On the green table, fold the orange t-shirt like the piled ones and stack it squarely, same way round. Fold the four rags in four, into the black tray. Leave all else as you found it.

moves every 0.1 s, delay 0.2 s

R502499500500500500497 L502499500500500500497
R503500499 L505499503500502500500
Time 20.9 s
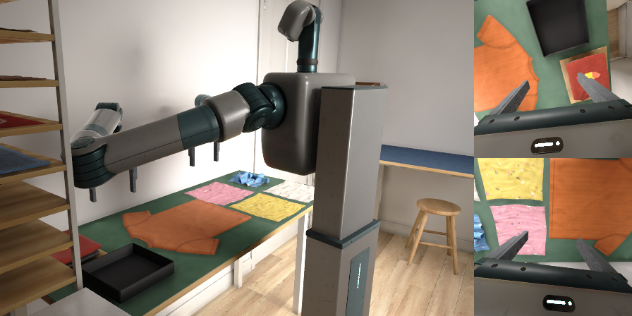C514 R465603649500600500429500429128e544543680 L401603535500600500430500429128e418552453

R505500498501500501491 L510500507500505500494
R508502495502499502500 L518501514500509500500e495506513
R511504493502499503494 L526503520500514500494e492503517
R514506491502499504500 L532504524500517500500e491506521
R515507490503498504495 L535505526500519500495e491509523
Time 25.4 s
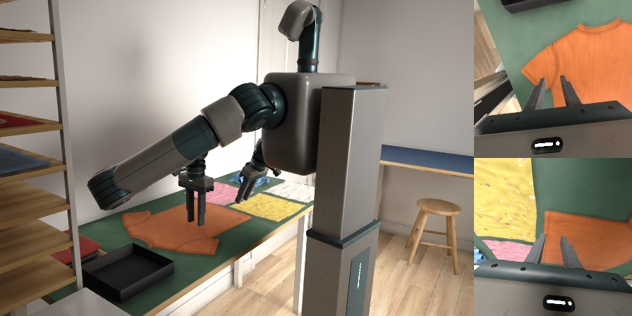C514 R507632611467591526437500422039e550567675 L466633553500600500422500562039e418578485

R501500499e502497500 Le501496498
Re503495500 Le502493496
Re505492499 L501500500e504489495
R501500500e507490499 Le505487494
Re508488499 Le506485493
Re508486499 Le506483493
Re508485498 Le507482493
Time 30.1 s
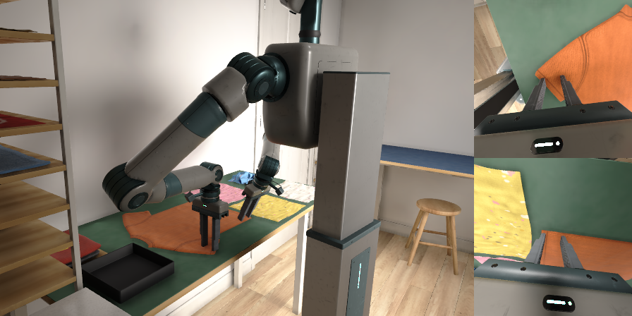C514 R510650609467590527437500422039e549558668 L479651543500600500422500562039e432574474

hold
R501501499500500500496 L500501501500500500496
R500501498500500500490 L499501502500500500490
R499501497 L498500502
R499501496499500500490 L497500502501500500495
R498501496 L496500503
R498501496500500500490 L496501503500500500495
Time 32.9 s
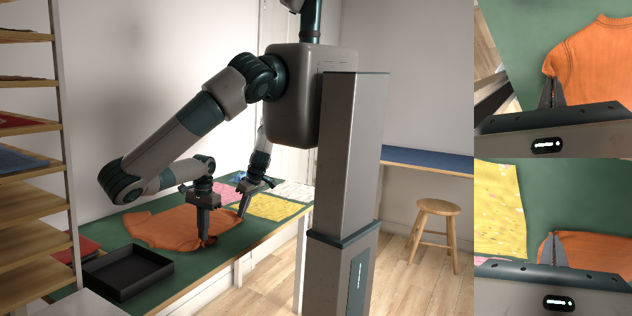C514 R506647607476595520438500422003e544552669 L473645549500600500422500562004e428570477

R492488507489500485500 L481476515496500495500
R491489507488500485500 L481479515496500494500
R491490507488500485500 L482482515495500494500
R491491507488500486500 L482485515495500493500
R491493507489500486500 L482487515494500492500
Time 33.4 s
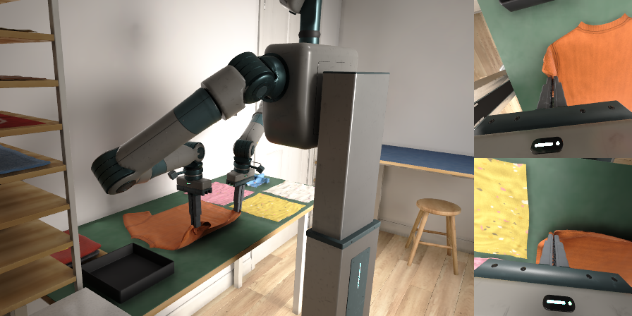C514 R503642610495600505438501421003e542539674 L466635554505600496422507562004e423565482

R491494507489500486500 L482489514493500491500
R490495507489500485500 L482491515493500491500
R490495507488501485500 L482493515493500491500
R490497508488501485500 L481496516493500491500
R490498508489500486500 L480499516493500491500
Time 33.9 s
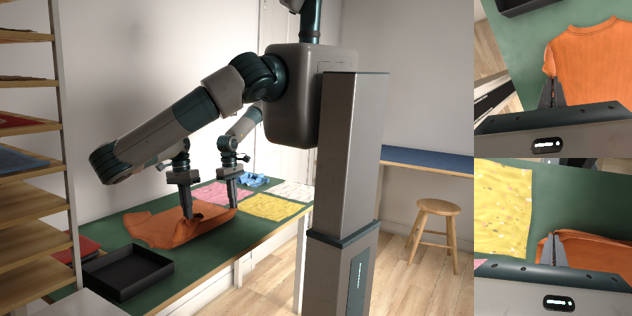C514 R499640613514599490438500421003e540533675 L458631560516598488423520561004e419561489

R490501508489500486500 L479505516493500490500
R490502508489500486500 L479509517493500490500
R490503508489500486500 L478512517493500490500
R490504508489500486500 L479514517493500491500
R491505507490500487500 L479516517493500492500
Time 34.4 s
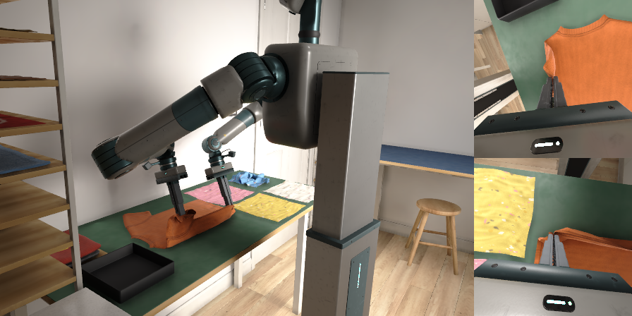C514 R495640616532591475438500422003e536536672 L450631566528593478427536558004e418560498

R491507507490500487500 L480518516494500493500
R492508506491500488500 L481521515495500494500
R492509506491500489500 L481522515495500494500
R493509506492500490500 L483523513496500495500
R495509505493500491500 L486522512496500495500
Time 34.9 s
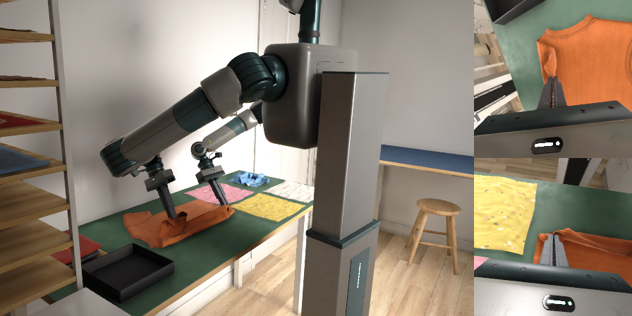C514 R490642619547579462438500422003e530545663 L442638573539587470432549554004e419562510

R497507503495500493500 L489519509
R499505502496500495500 L492514507498500498500
R500503501498500497500 L496508504499500499500
R501501500
hold
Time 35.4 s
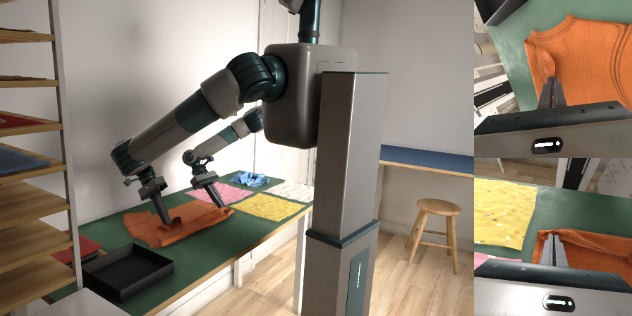C514 R488646621556569455438500422003e523552651 L436646578545583465435557551004e423565521

hold
hold
R501499501500499500509 L502498499500500500508
R501499502500500500521 L503497498500500500520
R502499503 L503495497
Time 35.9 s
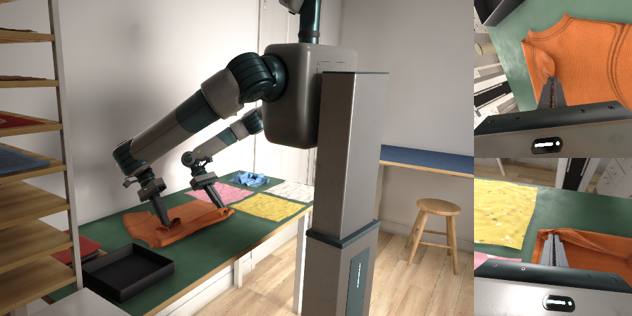C514 R488646621557568454438500422003e521554649 L436647578545582465436557551004e423565522

R502499503500500500512 L504495497500500500512
R502499504 L504494498
R501498504 L504494498
R499496505502500502500 L500492501500500501500
R495492507504500505503 L496489505501500502503
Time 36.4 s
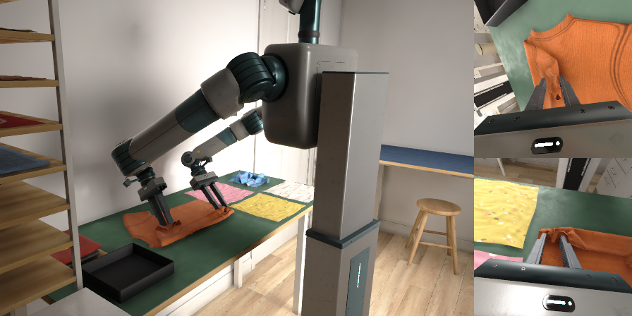C514 R488646623557568454438500422036e521554649 L437646577545582465436557551035e423565521

R489487511507500509500 L489484510503500504500
R484484514509500513500 L484480514504500506500
R481482516511500515500e507466529 L480479516506500508500
R479482517512500516500 L479481517507500509500
R478483518512500517500 L478483517508500511500
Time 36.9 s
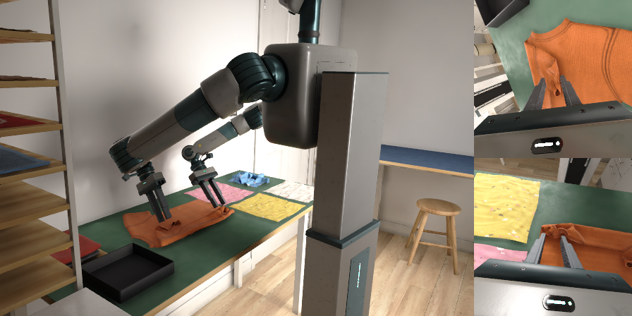C514 R484643626551576460438500422039e523549654 L433641580542585467434553553038e421563521

R478484519512500517500 L478484517509500512500e490485496
R477485520512500517500 L478485517510500514500
R477485520512500517500 L479486517511500514500
R477486520512500516500 L478487517511500514500
R477486520512500516500 L479488517511500514500
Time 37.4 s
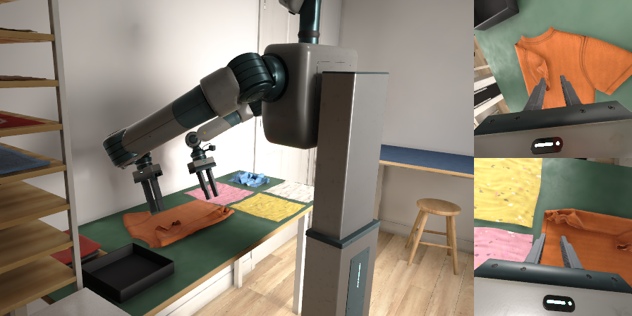C514 R475637634533591474438500421039e527536665 L425635587528593478427536558038e418558519

R477487520512500516500 L479490517511500514500
R478488520512500517500 L480491517510500514500
R479490518511500516500 L482493515509500513500
R482491516510500514500 L485494513508500511500
R485493513507500511500 L488496510507500509500
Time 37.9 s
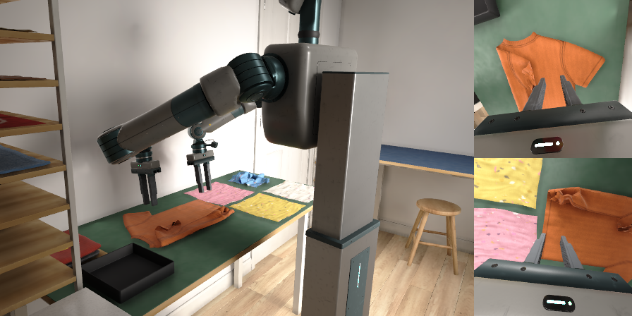C514 R466633642513599490438500422039e530526670 L416632594511599492422514562038e415554515

R489495510506500508500 L491497507506500507500
hold
R497498503502500503500
L500499501
R501499501
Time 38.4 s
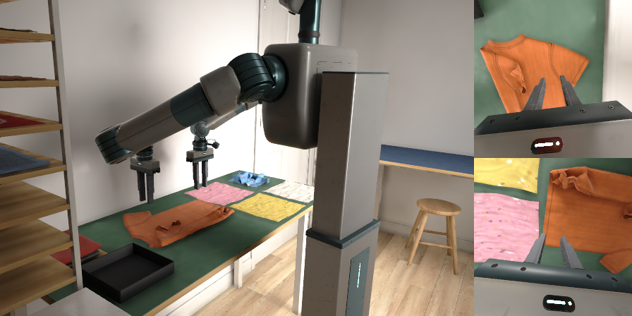C514 R461631646501600499438500422039e531522672 L412631597501600500422501562038e414554512

hold
hold
hold
hold
R508499491500497500500 L510498493
R515499482501494500493 L519499485500500501494
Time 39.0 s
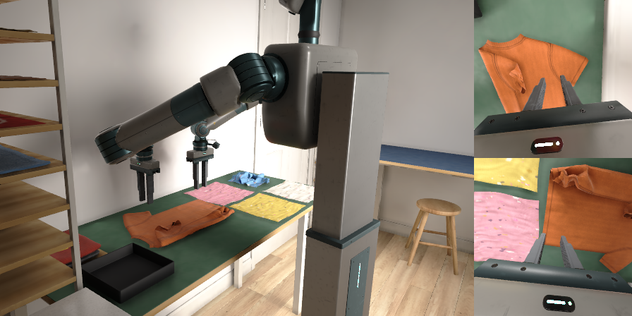C514 R461631647500600500438500422039e531522673 L412631597501600500422500562038e414554512

R526499468501489500500e500494501 L532499474
R533499458501485500495 L541500465501500501490
R538500453501482500500 L546500461
R538501452501481499495 L547502460501500501495
R536502455501481499500 L545502463
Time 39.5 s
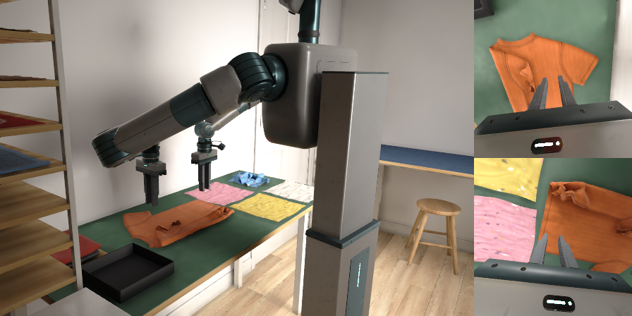C514 R468631637500600501447501415028e532520673 L420631590499600501422499562027e415555506

R533503459501481499495 L542503466500500501495
R530503463500481499500 L538504469
R528504466500481499495 L534505473500500500495
R525505471501481499500 L530506476500500500500
R521506474501481500496 L526507479500500500496
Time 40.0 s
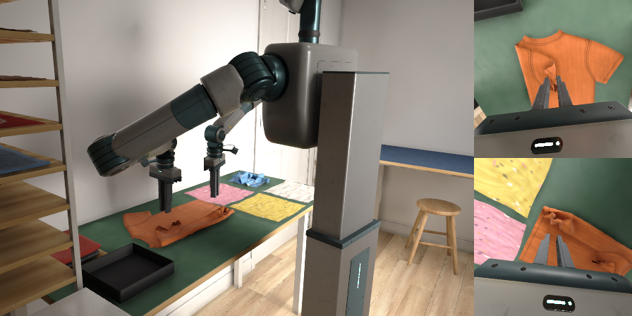C514 R480632621500600502470502405012e530520672 L436632576498600502422497562012e416557493

R517506479501481500500e489500491 L521508483
R514507484501481500500e490502491 L516509487501500501500
R510509489501482500500e491501492 L512510491
R507512494501485499500 L508513495
R504522496500489499500 L505520497
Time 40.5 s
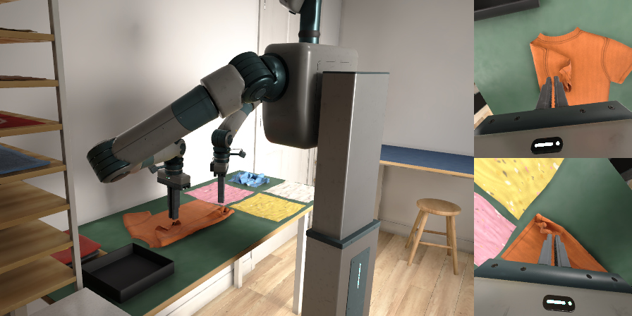C514 R486634612500600504495504400007e526521669 L444635568497600503422496562007e418560487

R502531499500494500503 L503528499500500500503
R502536500500498500503 L502531500500500500503
R501533500500499500497 L501530500
R501527500e503525495 L501525500500500501497
R501520500e506522498 L501519499
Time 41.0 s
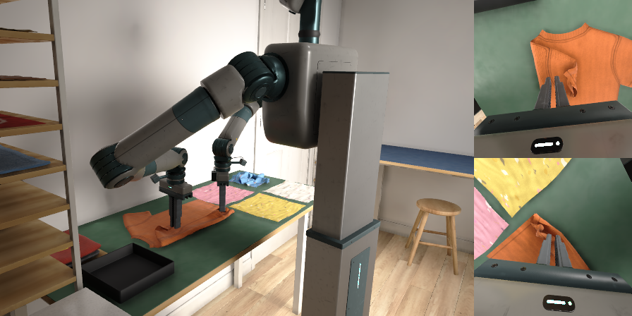C514 R487644611500600504507504400003e525526666 L446644567497600503422496562010e421563486

R502513499 L502512500
hold
hold
hold
L501500500
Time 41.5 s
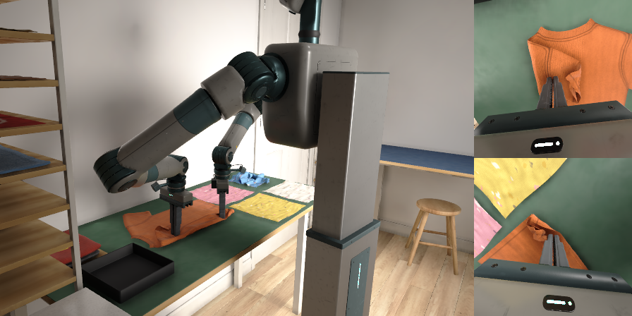C514 R487651610500600504507504400004e526534665 L446651567497600503422496562004e423566486

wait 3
R501500503500500500512 L499500502500500500512
R501500506500500500524 L496500504500500500525
R501500508 L494499505
R501500509500501500512 L493500505500500500513
R501500511 L492499506
R500500511500500500512 L492500506500500500513
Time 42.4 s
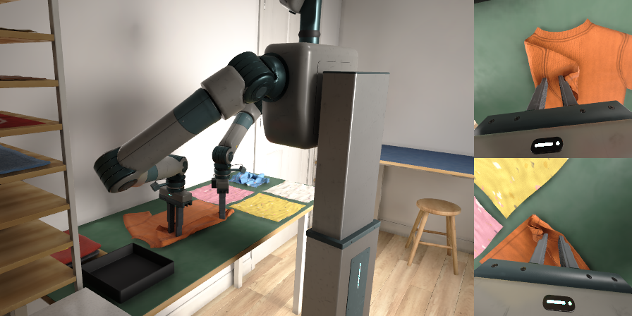C514 R487651611500600504508504400027e526534665 L445651568497600503422496562029e423566487

R500500512 L491499507
R500500511500500500512 L492500507500500500513
R500500511 L491499507
R500500510501500500512 L492499507500500501513
R500500511501500500500 L491499507501500501500
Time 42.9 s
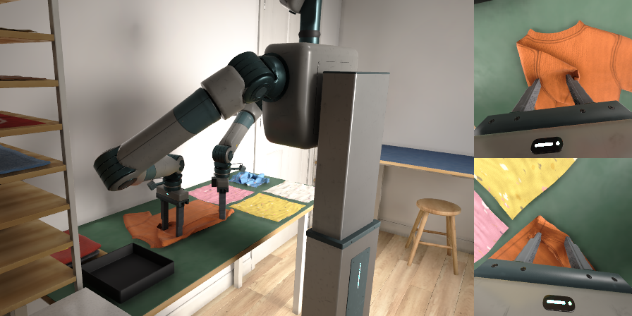C514 R487651615500600504507504400063e528533667 L441651570497600503422496562068e422565489

R501500511501500500511 L492499507501500501513
R501500512 L492499507
R501500511500501500512 L492499507500500501512e497497508
R501500511 L492499507e496497508
R501500510501500500511 L492499507500500500513
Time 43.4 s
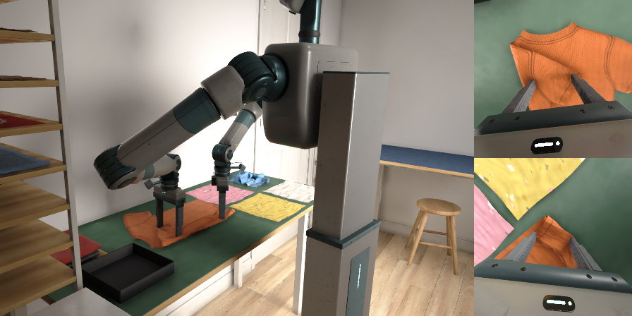C514 R487650619500600504507504400087e530532668 L438650573497600503422496562094e421565490

R500499511 L492499507
R500499510e507504504 L493499506
L495499505
R501500506 L497499503
hold
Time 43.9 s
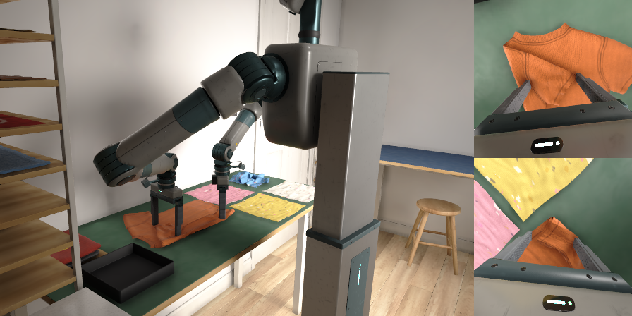C514 R487650622500600504507504400110e531531670 L435650576498600503422497562120e420564493

hold
hold
hold
R502492501 L501491500
R502483501 L501483500
R501475500500502500500 L501474500
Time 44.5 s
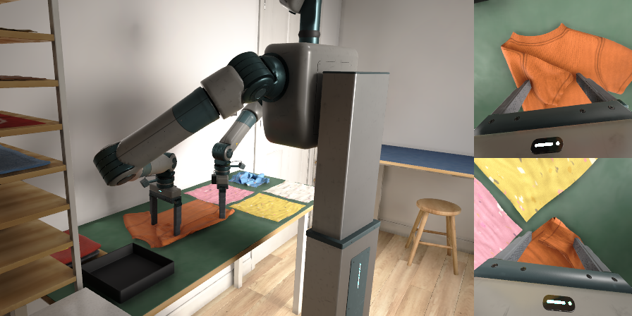C514 R487650623500600504507504400110e533532671 L434650576498600503422496562120e420564493

R501471499500505501494 L501472500500500501493
R500476500500511501500 L500476501
R500482501499517500493 L499483502500500500491
R498489503499522500500 L497489503
R496492505499524500495 L495492505499500499494
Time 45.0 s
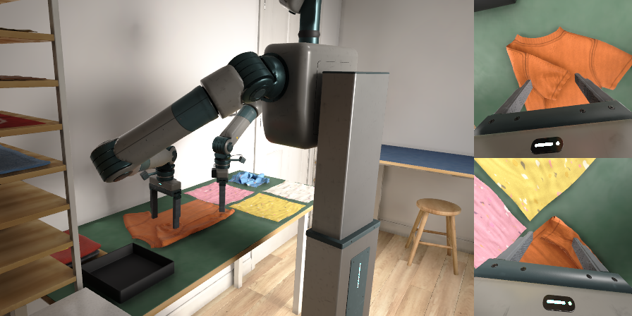C514 R487643624500600504503504400104e534527673 L434642576497600503422496562113e418561492

R494494506499525501500 L493493506
R494494508499525501495 L491494508499500499494
R493495509499525501500 L490494509
R492495510499525501496 L489495510500500500495
R490496511500524500500 L487495511500500500500
